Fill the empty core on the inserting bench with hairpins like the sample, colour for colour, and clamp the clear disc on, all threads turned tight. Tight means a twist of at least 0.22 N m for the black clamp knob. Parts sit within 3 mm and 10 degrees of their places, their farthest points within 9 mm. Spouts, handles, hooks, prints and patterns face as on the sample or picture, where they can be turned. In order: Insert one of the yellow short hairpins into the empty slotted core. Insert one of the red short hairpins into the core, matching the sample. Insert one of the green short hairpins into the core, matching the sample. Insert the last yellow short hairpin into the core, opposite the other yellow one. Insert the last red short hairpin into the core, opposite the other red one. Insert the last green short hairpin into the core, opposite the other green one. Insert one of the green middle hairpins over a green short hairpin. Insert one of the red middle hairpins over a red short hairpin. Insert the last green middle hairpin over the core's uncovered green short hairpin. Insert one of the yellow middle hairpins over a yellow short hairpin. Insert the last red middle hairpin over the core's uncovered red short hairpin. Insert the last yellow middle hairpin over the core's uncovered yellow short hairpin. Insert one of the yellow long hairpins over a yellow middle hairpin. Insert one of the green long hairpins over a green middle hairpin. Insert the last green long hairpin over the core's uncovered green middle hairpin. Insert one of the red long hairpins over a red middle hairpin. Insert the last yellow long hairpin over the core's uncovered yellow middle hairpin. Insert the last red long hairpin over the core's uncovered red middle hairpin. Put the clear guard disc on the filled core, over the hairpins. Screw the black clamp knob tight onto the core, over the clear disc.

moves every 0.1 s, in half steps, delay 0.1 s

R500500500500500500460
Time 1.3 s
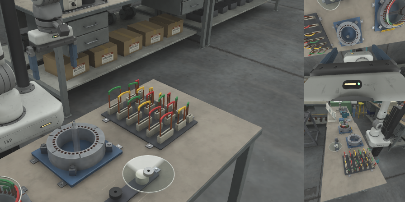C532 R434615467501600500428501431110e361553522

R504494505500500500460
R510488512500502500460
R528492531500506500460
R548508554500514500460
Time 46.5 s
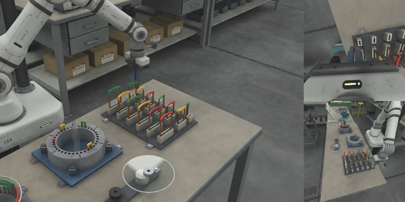C532 R490684580500600501568500427004e419576548

R499414496500502500500
R495404488500514500500
R492410478500528500500
R489426465500538500500
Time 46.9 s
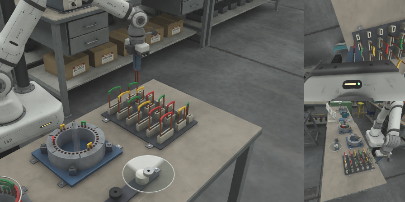C532 R489667578501600501564500423004e413571545

R486442455498540501500
R481456446498540501500
R480466439500540500500
R478476433500540500500
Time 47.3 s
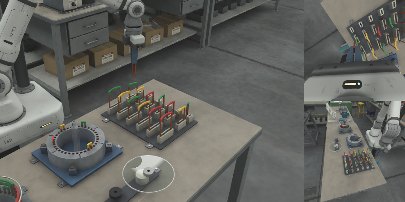C532 R486655568501600501539500408004e405565539

R476484431500540500500
R476490431500540500500
R476494431500540500500
R477498428498540501500
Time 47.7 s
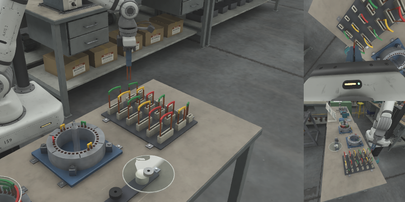C532 R481652554501600501512501401004e398561533

R478502430498540501500
R478504430500540500500
R476506431500540500500
R475506430500540500500
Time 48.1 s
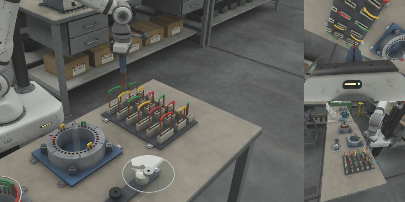C532 R476653540501600501483501402004e393559527

R477506428499538498500
R477506428499538498500
R476506431500540500500
R476508431500540500500
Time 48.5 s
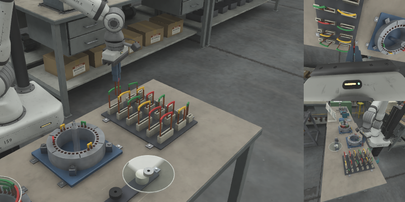C532 R471654525502600501456501410004e388557523

R478508430498540501500
R476508431498540501500
R476510431500540500500
R476510431500540500500
